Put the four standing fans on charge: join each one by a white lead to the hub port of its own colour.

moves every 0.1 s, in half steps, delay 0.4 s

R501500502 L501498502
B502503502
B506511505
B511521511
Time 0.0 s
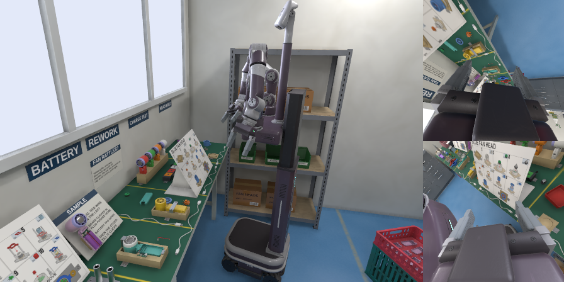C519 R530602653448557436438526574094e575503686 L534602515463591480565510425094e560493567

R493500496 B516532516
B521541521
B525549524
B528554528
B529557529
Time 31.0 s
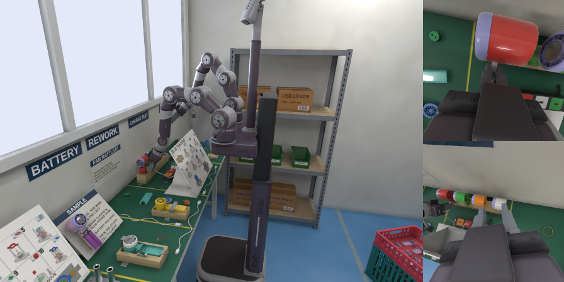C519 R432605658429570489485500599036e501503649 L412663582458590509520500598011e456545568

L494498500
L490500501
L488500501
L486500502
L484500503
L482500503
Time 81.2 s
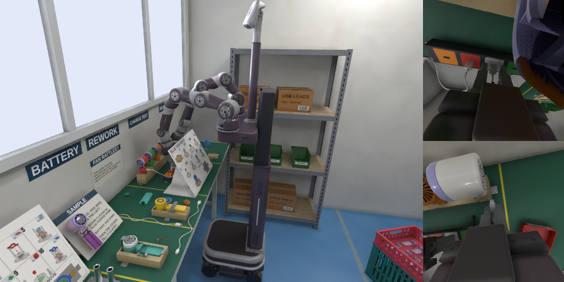C519 R431661664456589509520500598011e488547665 L441668621526596495520500598028e457550613

R498496486496500499500 L457404440492524544500
R497492484498500499500 L469406430503526545504
R499492484 L478408431513526546500
R499494484 L483410440522524548500
R499496484501500504500 L483414455530520545500
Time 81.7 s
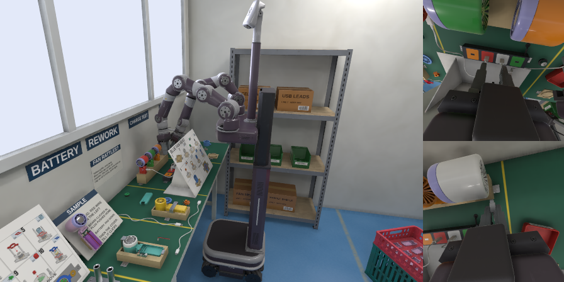C519 R430661662459591504519504598011e486546665 L429641612501599485531514594032e465526608

R500498485503500503500 L483416470535518542500
R499502488503500503500 L480422481538516543500
R495506491505500503500 L476428490540516543500
R496506493506500505500 L479442498533512534500
R496504495506502505500 L484458503524510524500
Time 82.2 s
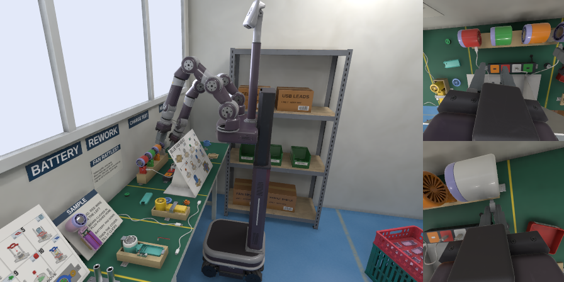C519 R429660658459591504519504598011e485546662 L424620598462592507543511590036e481505588

R498502499 L490478503515506514500
R502500501501500502500
R501498502 L501498502
R502498501
hold
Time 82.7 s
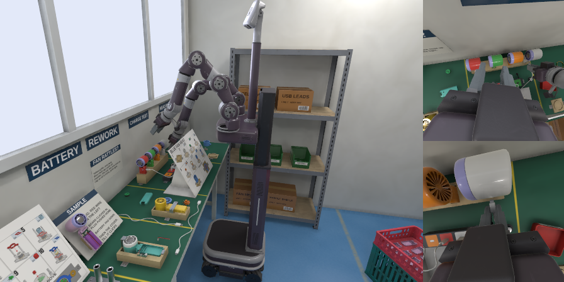C519 R428662655457590509520500598011e484548658 L419604596438570537552501585036e485502578

hold
L502498501
R503500503
L503498503
hold
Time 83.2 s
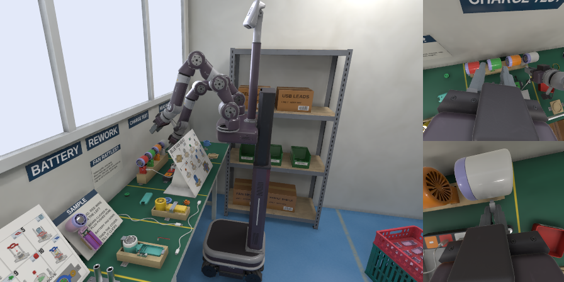C519 R428662655456589509520500598011e485548659 L418604596438569537552500585036e485503578

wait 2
R501498502
R497498503502500499500
R495500504
R495502504
R495502504
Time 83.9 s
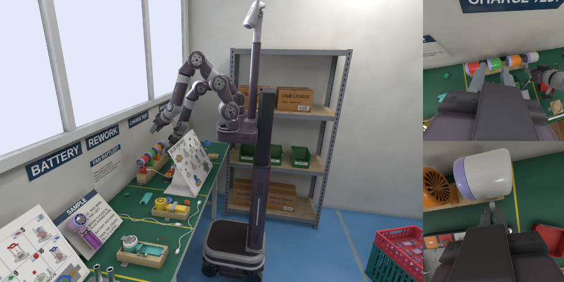C519 R428662655456589509520500598011e485548659 L418604597438569537552500585036e485502578

R494500502 L502498501
R495500504
R502498501
hold
hold
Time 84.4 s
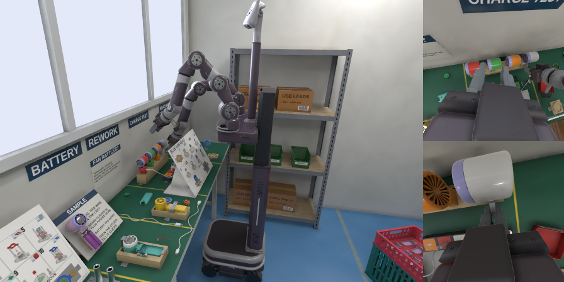C519 R426662656456589509520499598011e483549659 L418604597438569537552500585036e485502578

hold
hold
hold
R500498500
R496496501
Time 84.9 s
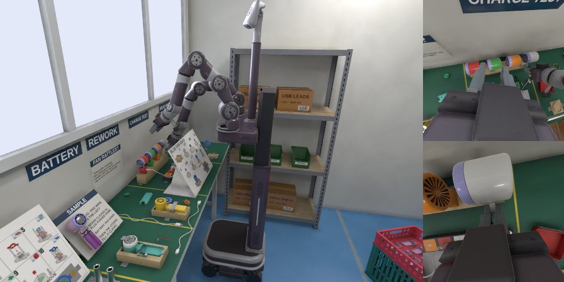C519 R426662656456589509520499598011e483549659 L418604597438569537552500585036e485503578

R495498504
R490498503
R487498504
R485498504
R483498505
R481498506
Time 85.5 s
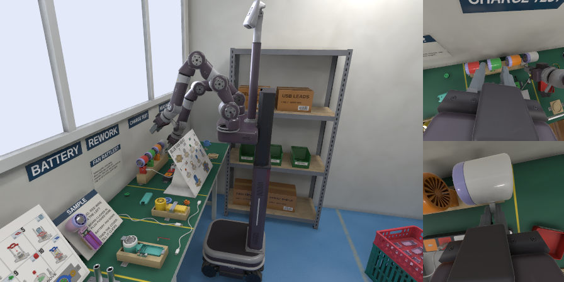C519 R426662656457590509520499598011e482549659 L419604596438569537552500585036e485503578

R477498507
R475498507
R475498507
R499500502501500502500
hold
